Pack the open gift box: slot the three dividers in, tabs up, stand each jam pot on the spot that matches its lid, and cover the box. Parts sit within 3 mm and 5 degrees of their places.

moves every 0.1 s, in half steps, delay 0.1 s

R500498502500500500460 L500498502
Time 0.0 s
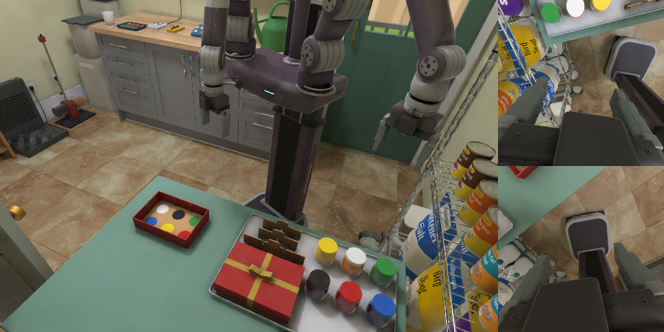C540 R474630448500600500432500573094e481514486 L593606386501600500432500573094e572502433

R493502509500508500460 L495498507
R483506521500518500460 L486500513500502500500
R473510531500528500463 L473502523500506500500
R466514538500534500500 L465502530500506500500
R465516542500536500500 L452504539500508500500
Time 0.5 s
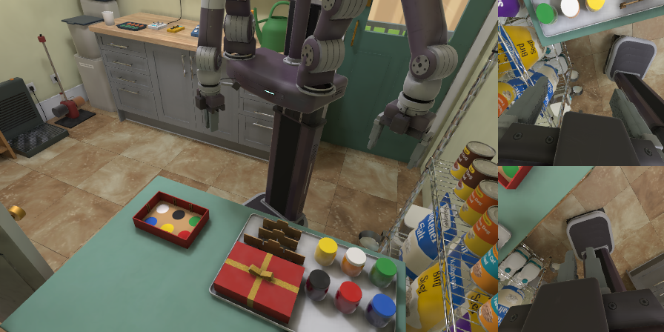C540 R469632454500600500447500585017e478514487 L588607389501600500434501575094e569500435

R466516540500536500500 L443506544500510500500
R466516540500536500500 L439506547500512500500
R466514538500538502500 L438508551500512502500
R466514538500538502500 L436508551500512502500
R466514540500536500500 L436508551500512502500
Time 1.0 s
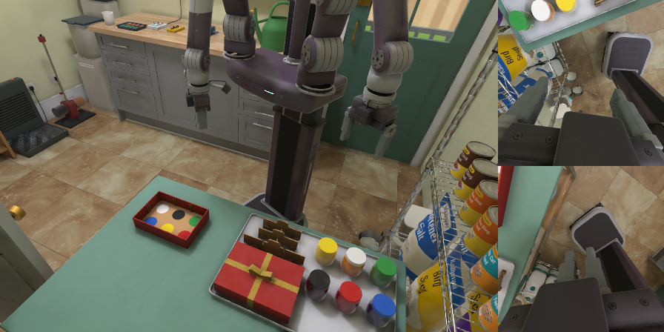C540 R460637464500600500480500598017e470516489 L572609401501600499442501581094e562497443

R464516540500536500500 L436506551500512502500
R464516540500538502500 L436506553500512502500
R467516542500538502500 L436508551500512502500
R466514540500536500500 L436508551502512502500
R466514538500536500500 L436508551502512502500
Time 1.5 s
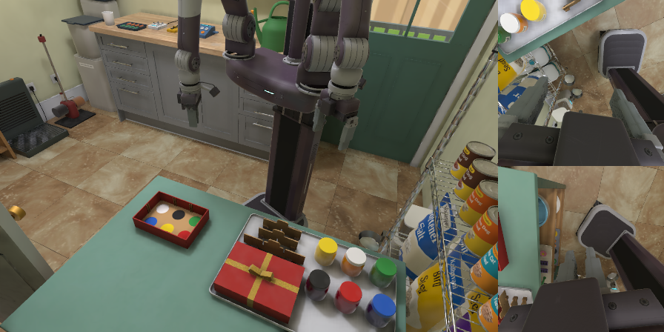C540 R450641474501600499515500599017e462518493 L555612415501600499452501587094e555495451

R466516538500536502500 L435508549500512502500
R466516540500538502500 L436508551500512502500e484502525
R466514540500538500500 L438508551500512502500e486502523
R466514540500536500500 L438508551502512502500e484502515
R466516538502536502500 L435508549503512504500
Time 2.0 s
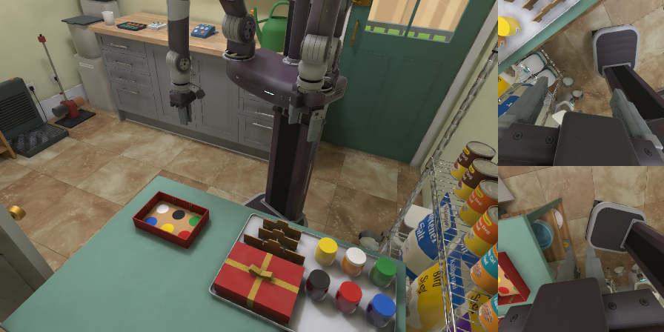C540 R440646485501600499548501588017e453521498 L538614428502600499462502592094e551495457

R466516538502538502500 L435508549503512504500
R466516538500538502500 L435508549500512502500
R466516538500536500500 L435508549500510502500
R466514538500536500500 L435510549503510504500
R466514538500536502500 L437510549503512504500
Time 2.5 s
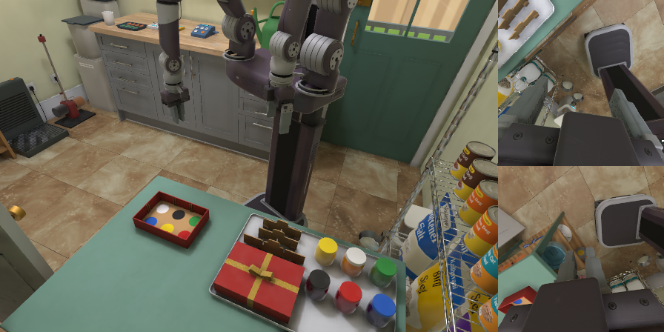C540 R431650495501600500575500566017e443525504 L520617441501600499472502596094e543497458

R466516538500536502500 L435508549503512504500
R468514538500536500500 L437508547503512504500
R468514538502538500500 L441508544502512502500
R467514536502538502500 L450506539502510502500
R468516538500536502500 L459506533502508502500
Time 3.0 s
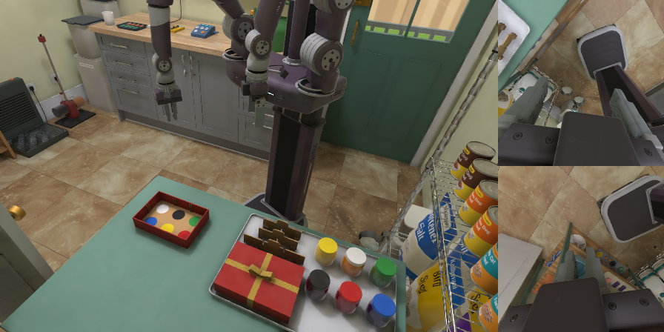C540 R421655505501600500593499535017e435530511 L504620453501600499482501598094e532499461

R471512533500530502500 L471504523
R480508526500524500500 L482502515502502502500
R488504514500516500500 L491500508
hold
hold
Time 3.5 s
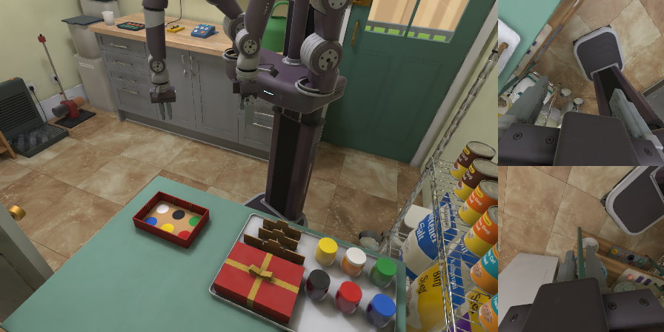C540 R416657511501600499599499517017e431532516 L499620457501600500484500599094e528500462

hold
hold
R502498502 L502498502
R504496501 L504498501
hold
hold
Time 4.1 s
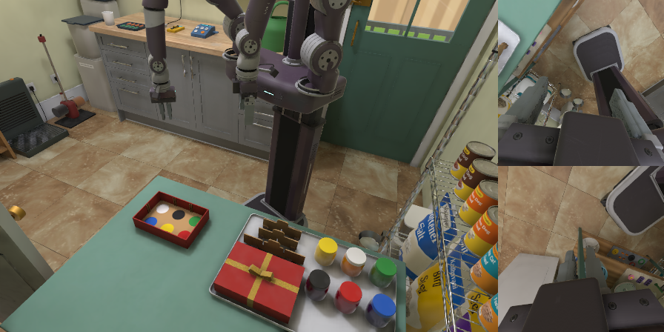C540 R416657511501600500599499517017e431532516 L499620457500600500484500599094e528500462

hold
B500500501
B501503506
B503507514
B505511524
B506516534
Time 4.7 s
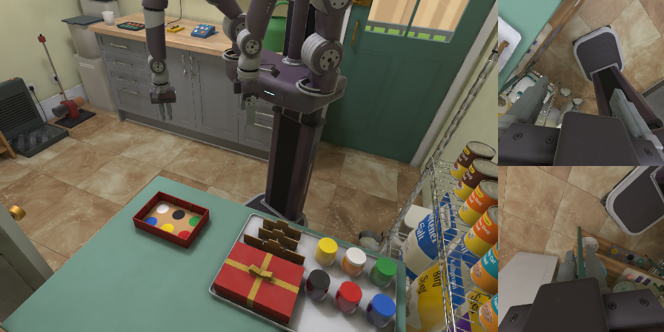C540 R417657506501600499598499520017e432532509 L501620454500600500482500598094e531500459

B507520542
B509524550
B510528558
B510531565
L504498500 B511534571
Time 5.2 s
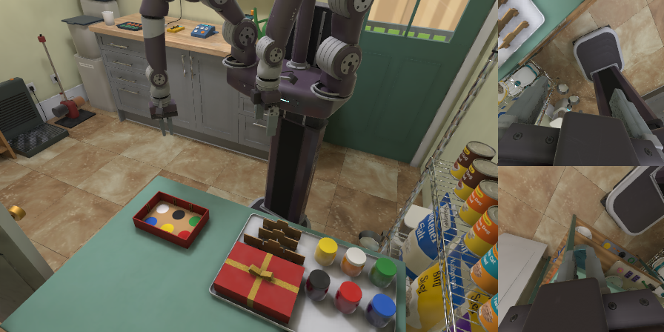C540 R426657472501600500593499538017e441532476 L518620437500600500464500593094e549500447

B512536575
B513538579
B513538581
B513539582
B513539582
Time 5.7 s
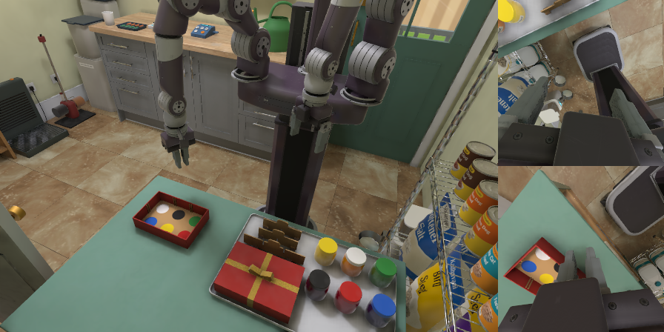C540 R452657424501600500578499563017e466532432 L551620417500600500439500579094e578500435

R504498501499500502500 B513538579
B512537577
B511534572
B511532567
B511530562
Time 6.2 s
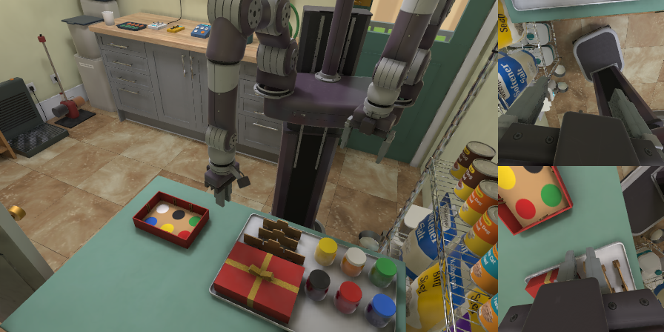C540 R491657386500600500557500582017e502532398 L588620407500600500419500558094e607500433

B509526555
B508522547
B507518539
B505514529
R497498503 B504510520
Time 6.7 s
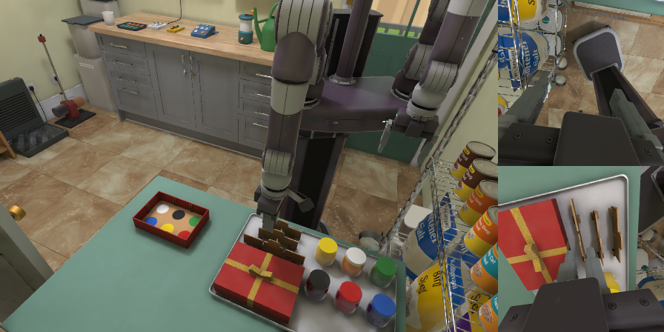C540 R521657368500600500541500591017e526532383 L612620407500600500409500542094e625500435

L497498503 B502505510
hold
hold
hold
hold
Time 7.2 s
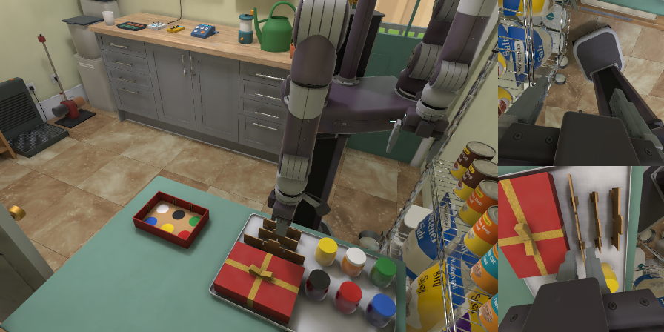C540 R525657367500600500538500592017e529532382 L615620407500600500408500540094e626500435

hold
hold
hold
hold
E498500
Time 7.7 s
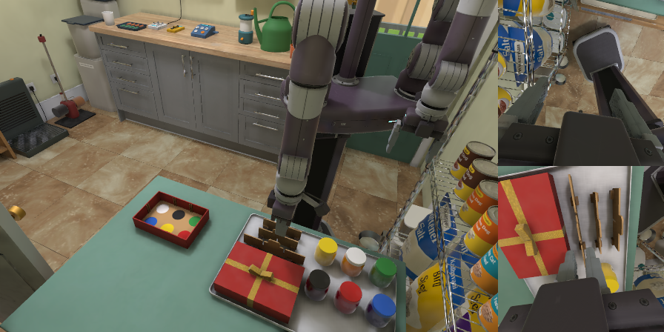C540 R525657367500600500538500592017e529532382 L615620407500600500408500540094e626500435

E484500
E460499
E428499
E398498
E372498
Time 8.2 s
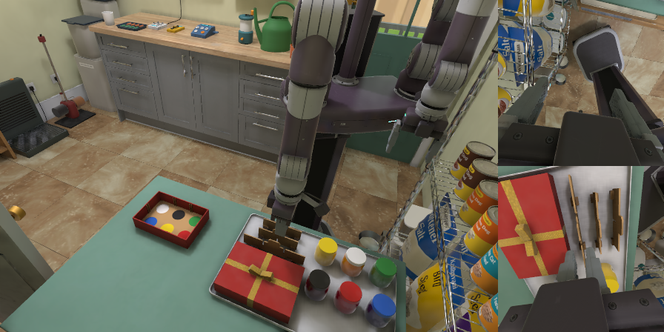C540 R525657367500600500538500592017e529532382 L615620407500600500408500540094e626500435

E353498
E342498
E341498
E349498
E366498
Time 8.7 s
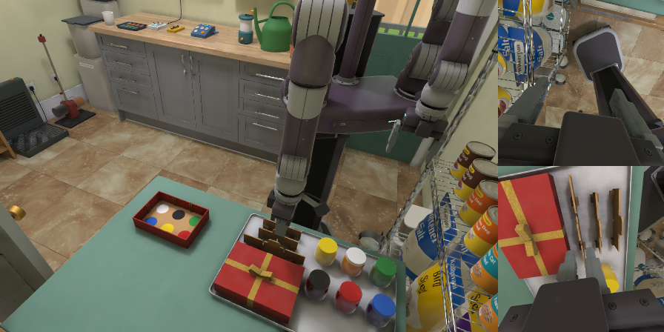C540 R525657367500600500538500592017e529532382 L615620407500600500408500540094e626500435

E391498
E421498
hold
hold
hold
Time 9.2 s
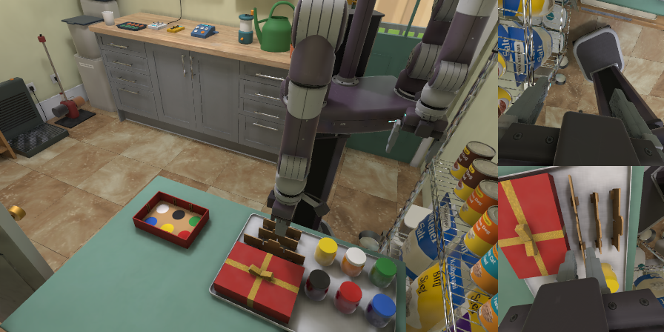C540 R525657367500600500538500592017e529532382 L615620407500600500408500540094e626500435

hold
hold
hold
hold
R495506504
R488518507500502500500
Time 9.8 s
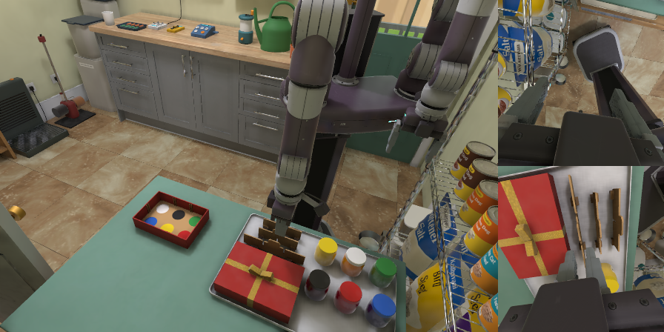C540 R525658367500600500538500592017e529533382 L615620407500600500408500540094e626500435

R486528508500504500500
R486532508500504500500
R492528506
R498520504
R500510503
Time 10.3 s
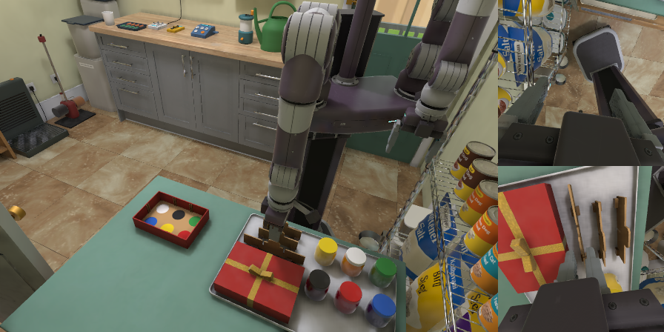C540 R522666368500600501541499591017e525540379 L615620407500600500408500540094e626500435

hold
hold
hold
R501508502
R501520502
R500530503
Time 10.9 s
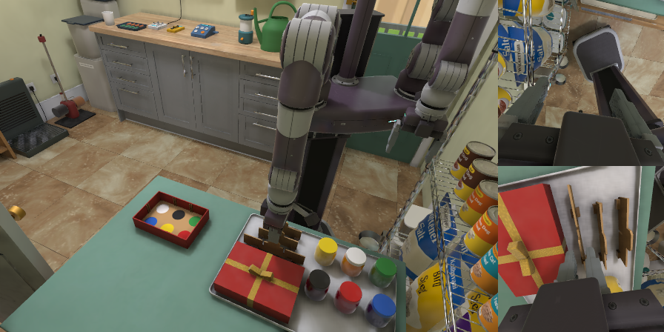C540 R521668368500600500541500591017e525542378 L615620407500600500408500540094e626500435

R500532503498500501500
R501526502
R502518503
R502508503
Re502504506
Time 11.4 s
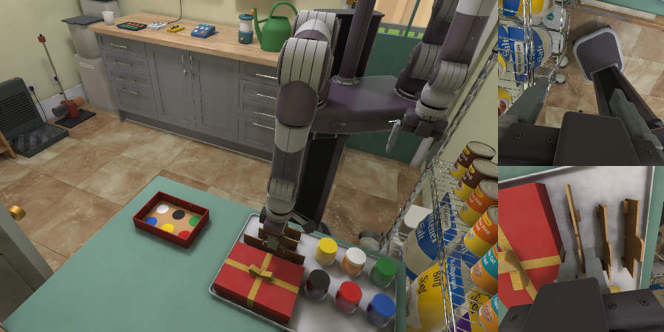C540 R521675368500600500541500591017e524548376 L615620407500600500408500540094e626500435

hold
hold
R501498502500500500483
hold
hold
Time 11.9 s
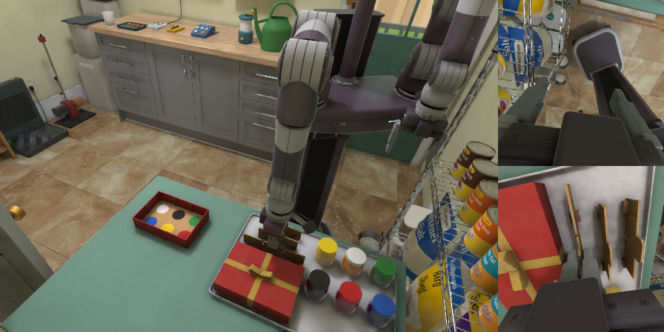C540 R521675368500600500541500591002e524548376 L615620407500600500408500540094e626500435

hold
R500496503
R500484503e503488513 Le499500498
R501470502e507474520
R500450503e507456525
R494432505e503442533
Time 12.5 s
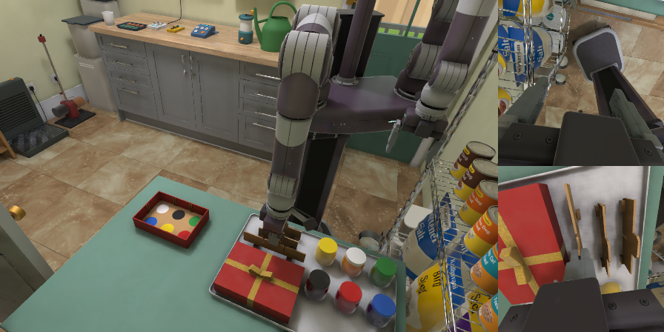C540 R521669368500600499541501591002e525543380 L615620407500600500408500540094e626500435

R474424512
R449426519
R424452528502502499500
R407480533
R398496535
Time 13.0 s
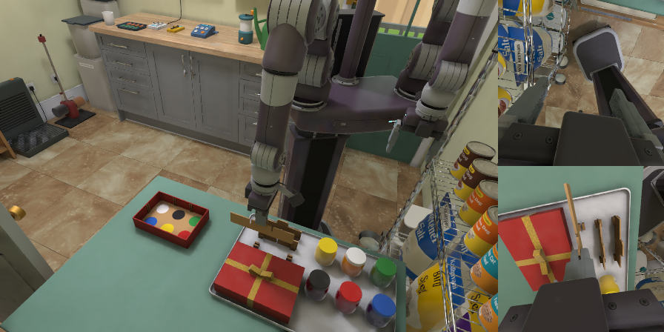C540 R506654373501600499541500591002e515530391 L615620407500600500408500540094e626500435

R397500536
R398500538
R397498536
R398498538
R395498538
